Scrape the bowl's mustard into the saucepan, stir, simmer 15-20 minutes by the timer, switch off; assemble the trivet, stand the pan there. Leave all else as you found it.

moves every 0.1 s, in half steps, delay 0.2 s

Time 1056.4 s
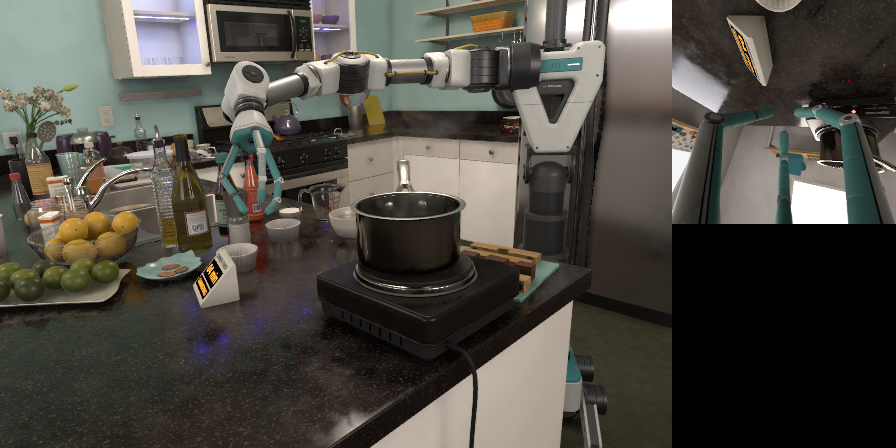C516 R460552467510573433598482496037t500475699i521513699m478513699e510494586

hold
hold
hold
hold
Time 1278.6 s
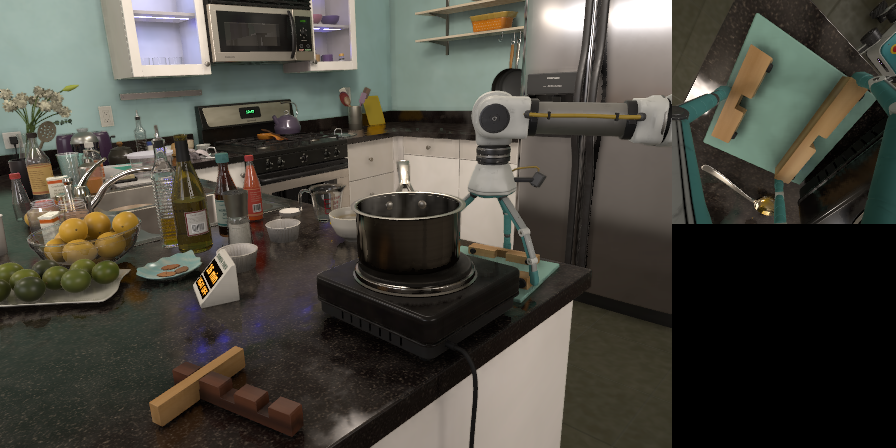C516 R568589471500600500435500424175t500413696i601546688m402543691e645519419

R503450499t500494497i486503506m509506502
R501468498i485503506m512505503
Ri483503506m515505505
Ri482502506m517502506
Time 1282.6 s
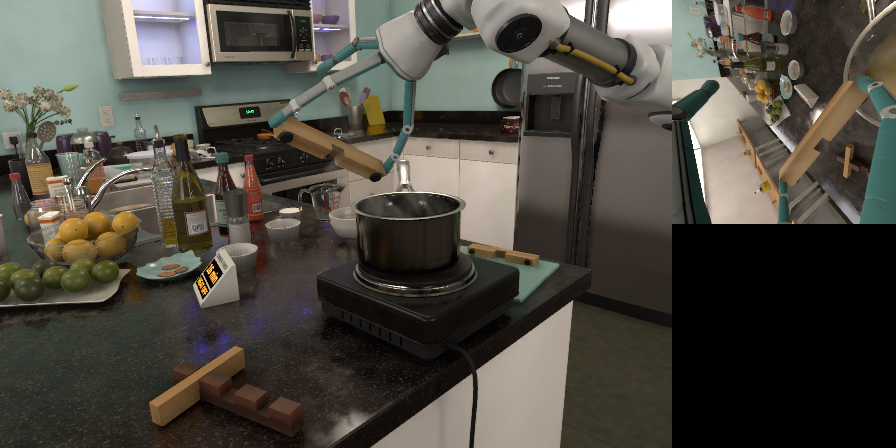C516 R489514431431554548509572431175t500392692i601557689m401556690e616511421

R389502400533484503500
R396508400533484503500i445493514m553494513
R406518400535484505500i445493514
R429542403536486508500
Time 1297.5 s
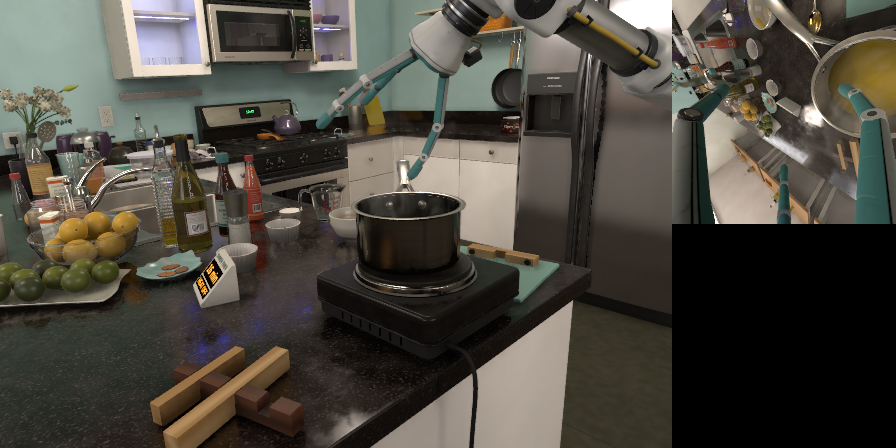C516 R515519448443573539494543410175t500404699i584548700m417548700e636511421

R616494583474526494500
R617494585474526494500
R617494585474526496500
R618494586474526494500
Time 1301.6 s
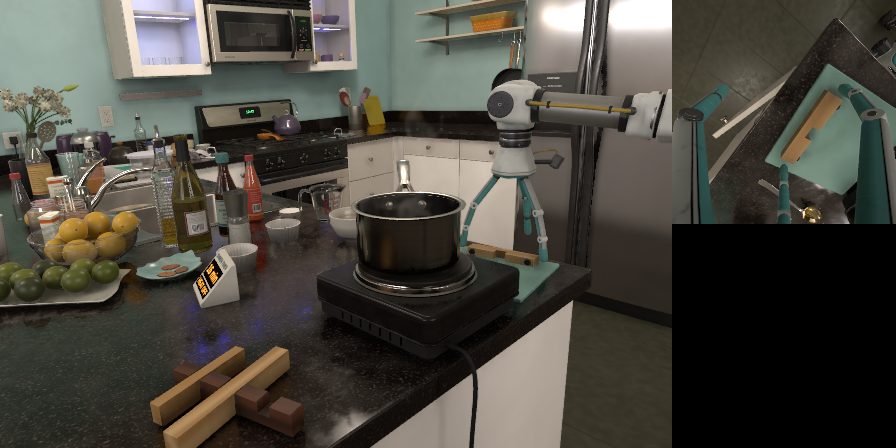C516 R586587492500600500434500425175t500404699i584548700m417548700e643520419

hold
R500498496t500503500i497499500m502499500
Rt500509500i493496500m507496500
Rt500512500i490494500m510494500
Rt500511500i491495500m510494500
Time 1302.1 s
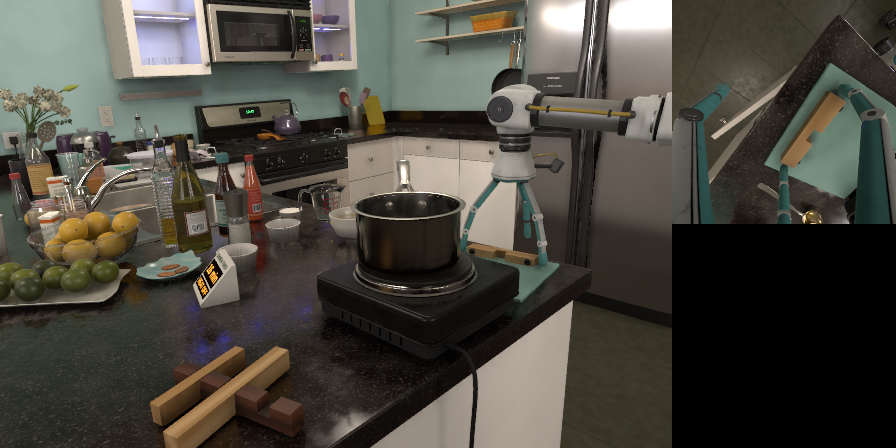C516 R586588492500600500434500425175t500406699i581547700m418547700e643520419

Rt500504501i495497501m505497501
Rt500510503i484492504m516492504
Rt500520503i469484505m530484505
Rt500526502i460479504m540480504
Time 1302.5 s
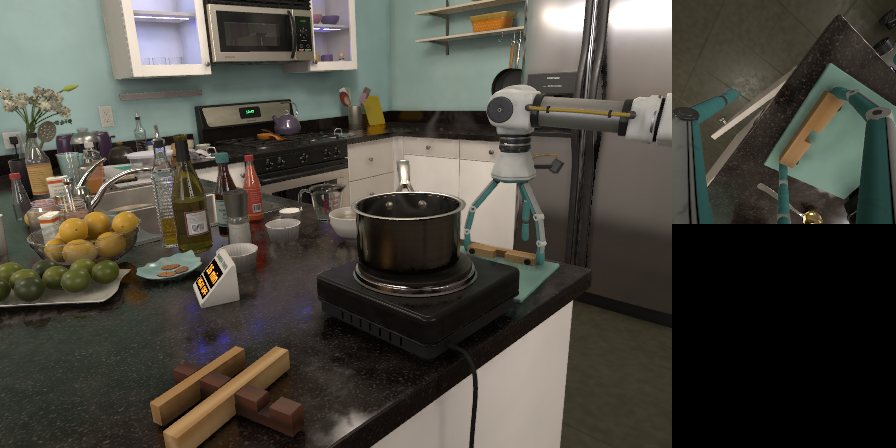C516 R586588492500600500434500425156t500418700i575542700m425541699e643520419

Rt500518501m539483503
Rt500481497i498505498m502505498
Ri497512497m504512497
Ri496513497m504513497
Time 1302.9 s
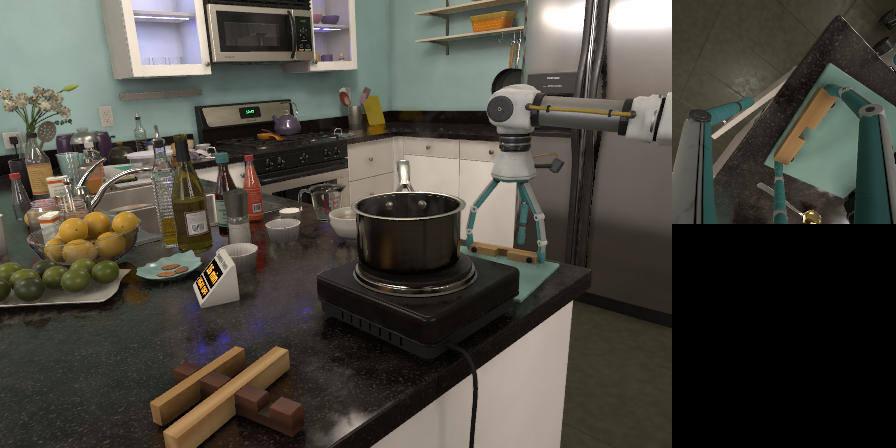C516 R586588492500600500434500425130t500444703i573530701m427530701e643520419

R500494496i494507499m506507499
R500484496i493503501m507503501
R501472498i492500502m508500502
R503454499i491498502m509499503
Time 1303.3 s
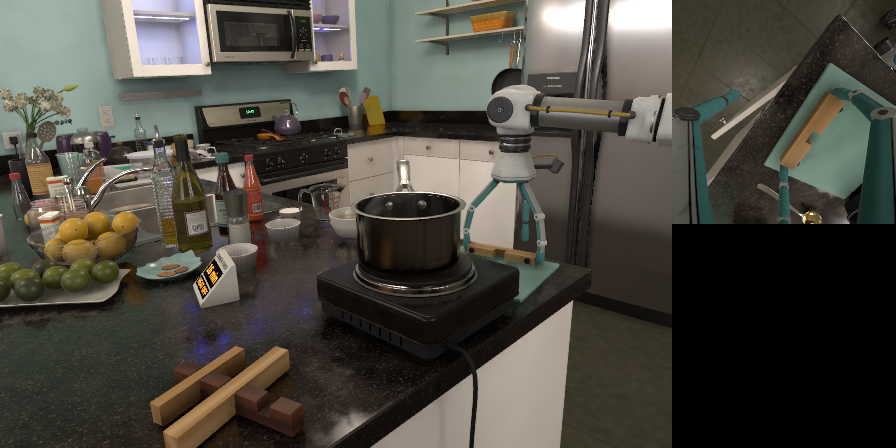C516 R586588492500600500434500425157t500419700i575545697m425544697e643520419

R503442499i490497502m510497502
R503442499i489496503m511496503
R501452498i489496503m511495503
R501468496i488495503m512495503e496482505
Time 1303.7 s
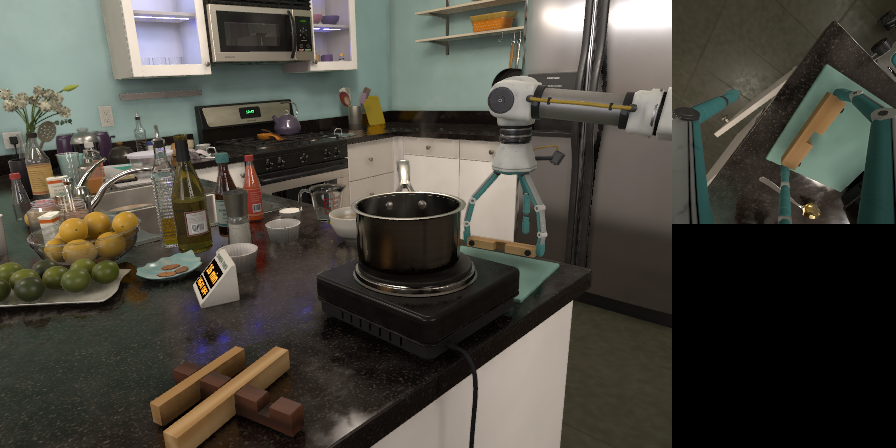C516 R586582493500600500434500425157t500419700i575545698m426545698e643518419

Ri487495503m513495503
Ri486495503m514496503
Ri485496503m514496503
R499496497i485496503m515496503
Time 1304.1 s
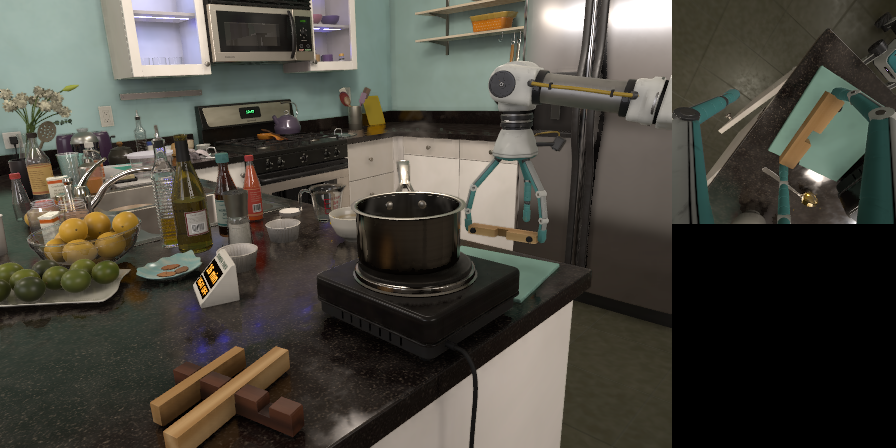C516 R587577493500600500434500425155t500419700i574542699m426542699e643515420

Ri484496503m516496503
Ri483496503m517496503
Rm518496503
R501488496i482497503
R503474497i481497503m519496503
R502446494503496503500m520496502
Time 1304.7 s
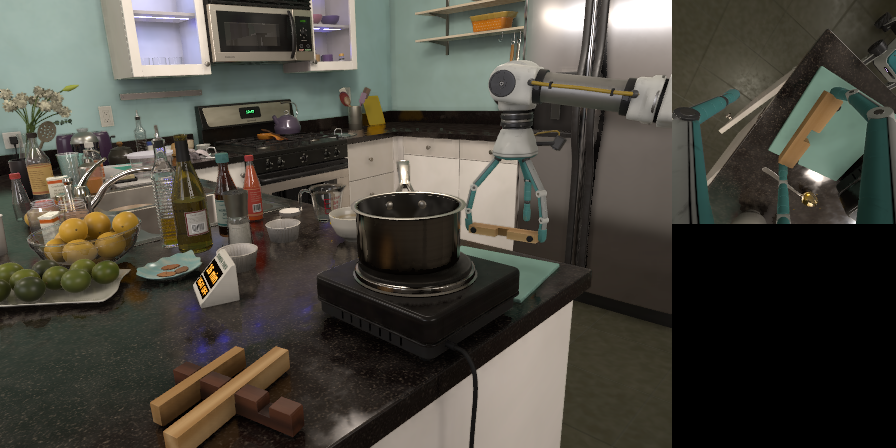C516 R587577493500600500434500425154t500419700i574541699m426541699e643515420

R497414492508490507500i480496502m521496502
R486388486514484514500i479496503
R471370480520476519500i478496503m522497503
R460362475525472523500i477496503
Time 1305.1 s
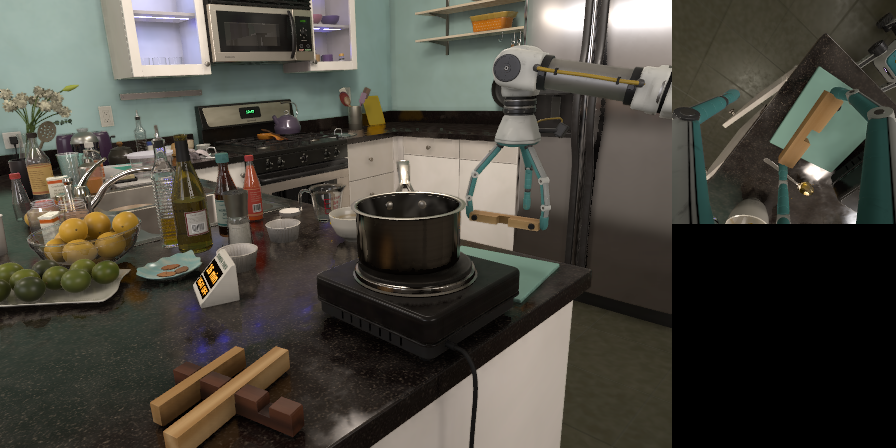C516 R586566493497600503437501422153t500419700i574541699m427540699e646512420

R452360474526468526500i476496503m523496503
R450362474527468528500m524496503
R450360474527466528500i475496503e533470494
R449366471528466526500i474496503m525496503e528472494
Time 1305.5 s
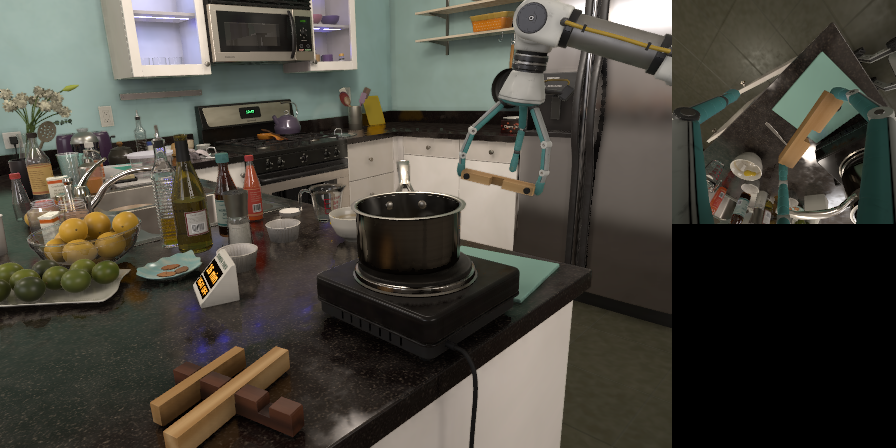C516 R578544490482597516450505413153t500419700i574541699m427541699e653507419

R444376467527468524500m526496503e519474497
R429402457528468522500i473496503
R412434441527470517500i472495503m527496503
R396462426529472514500i471495503m528496503
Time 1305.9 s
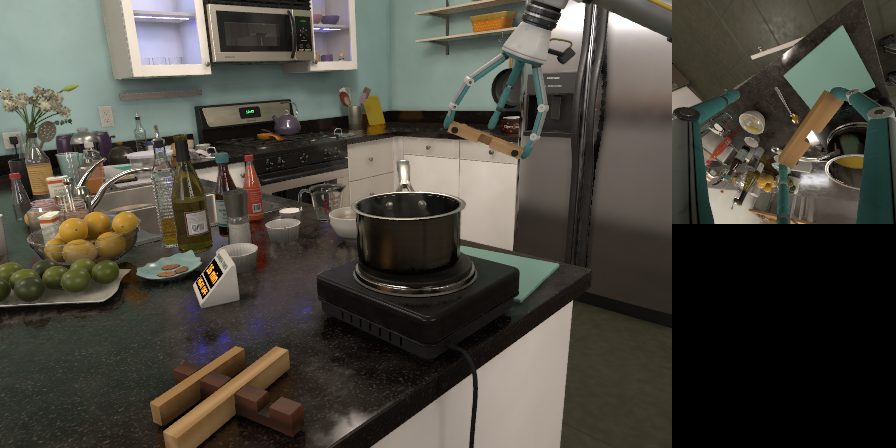C516 R568524486465590526466513407153t500419700i574541699m427541699e657503418

R387484416528474511500
R380496411529474509500i470495503m529496504
R379500410529474509500i469495503
R379500411529474509500i468495503m530496504
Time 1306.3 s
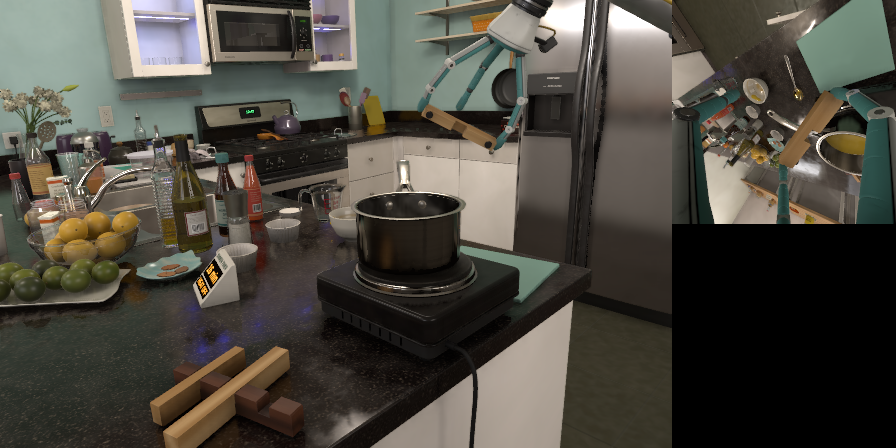C516 R550519475455582534479527406153t500419700i574541699m427541699e655506418

R377500408529474509500m531495503
R379500409529474509500i467495503m532495503
R377502408529474509500
R379502409529476509500i466494503m533494503
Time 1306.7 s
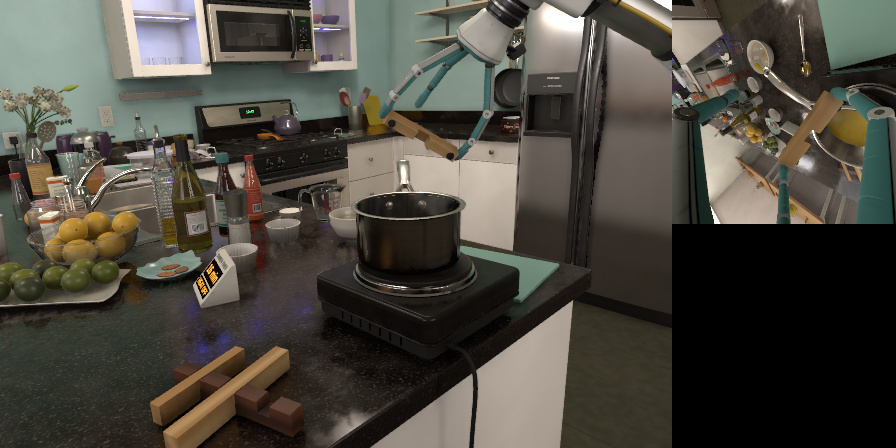C516 R530519461446574540490541410154t500419700i573541699m427541699e647511420

R379502409531476508500i465494503m534494503
R384502406532478506500
R391500407531480504500i464494503m535494503
R393500406532482502500i463494503m536494503
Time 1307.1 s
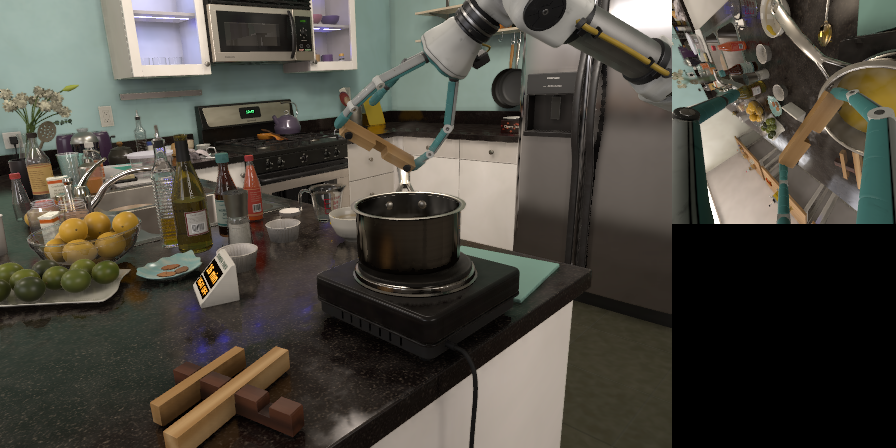C516 R510519448437565544500556417154t500419700i573541699m427541699e635515421

R392500403532482502500i463493503
R391500400533482503500i462493503m537493503
R389500400533482503500m538493503
R389500400534484501500i461493503m538493502
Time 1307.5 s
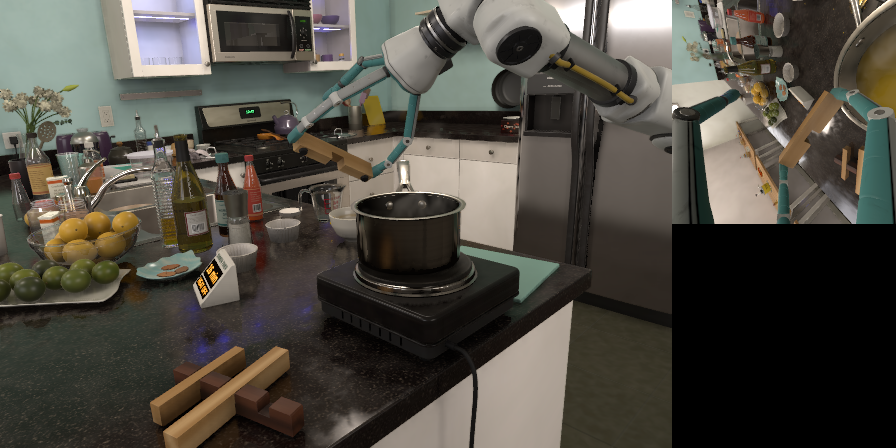C516 R492519433432556548507570429154t500419700i573541699m427541699e619519420

R389502400534484501500i460493503m539493502
R390504398534484501500
R394506399533482503500i459492503m540493502
R412516398533484503500i458492503
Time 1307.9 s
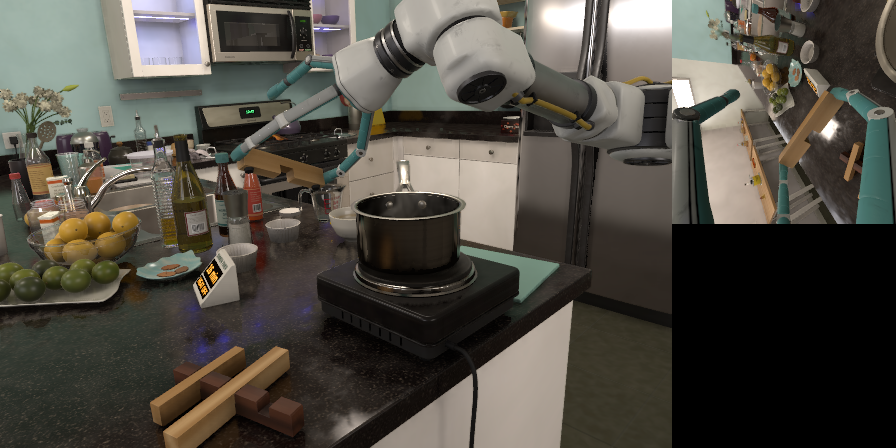C516 R473519418428546551513582444153t500419700i573541699m427541699e601520417

R441536399535486505500i458492502
R478560399533490509500i457492502m541493502
R512582399534492512500
R534596399533494513500i456492502m542493502
